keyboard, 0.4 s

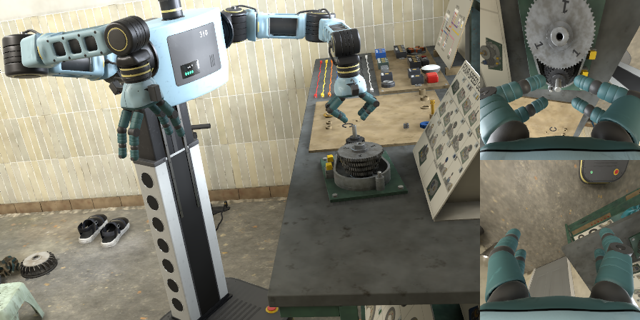R -243 363 1070, 0 100 0, 63 0 77, 112, tips 19 -66 131, 19 66 131, -19 66 131, -19 -66 131. L 236 519 1440, 1 100 -1, -100 1 1, 33, tips 19 25 110, 19 -25 110, -19 -25 110, -19 25 110. Base. Camera 677, -6 37 93, 99 16 0

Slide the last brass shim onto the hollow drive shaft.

L> f22 w90 q2
